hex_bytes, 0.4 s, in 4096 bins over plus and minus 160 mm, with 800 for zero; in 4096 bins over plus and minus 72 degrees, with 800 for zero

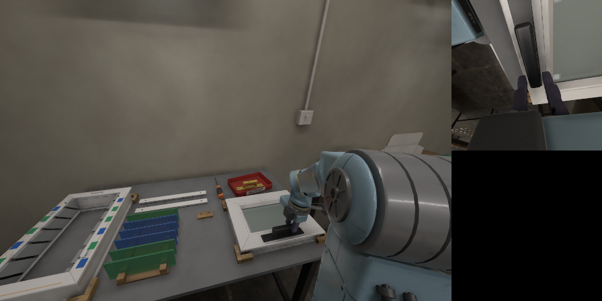R 243 469 387, 0 100 1, -21 -1 98, 24. Camera 557, 0 40 92, 100 0 0

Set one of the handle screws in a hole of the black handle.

9DC9366D27FE8018A3AD3
